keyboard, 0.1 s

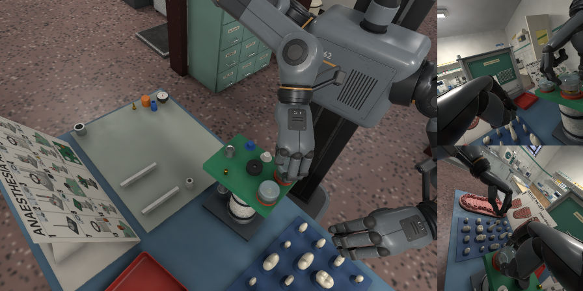R 183 465 337, 1 100 0, -2 0 -100, 34, tips 17 22 123, 26 71 124, 6 72 124, -14 43 56. L 260 487 202, -55 82 15, 77 44 46, 0, tips 15 -38 123, 24 -49 124, 6 -50 124, -13 -51 121. Base. Camera 723, 6 77 63, 100 -7 0

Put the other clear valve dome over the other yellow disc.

R> a1 f3 k1 x15
